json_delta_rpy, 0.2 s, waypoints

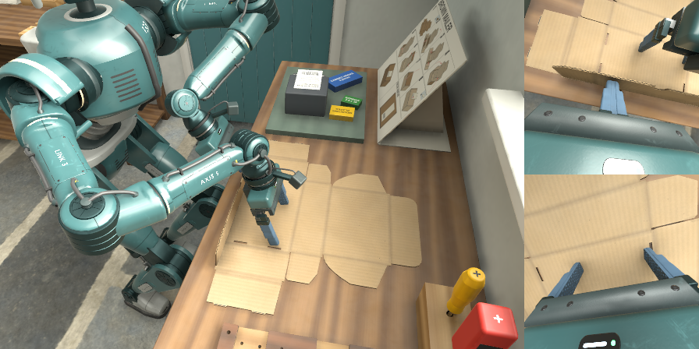R 513 -145 767, 27 3 -96, 12 -99 0, 109. L 384 -45 806, 58 9 -81, 14 -99 -1, 0. Base. Camera 688 -669 1430, -27 67 -69, 94 34 -4

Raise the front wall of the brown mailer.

{"right": {"position": {"x": -1.4, "y": -1.3, "z": -11.9}, "rotation": {"roll": -0.8, "pitch": 0.7, "yaw": 0.4}, "grip": 1.00}, "left": {"position": {"x": 27.2, "y": 4.3, "z": -6.6}, "rotation": {"roll": -0.7, "pitch": 2.9, "yaw": 0.0}}, "base": {"forward": 0.0, "left": 0.1, "turn_left": 0.0}}
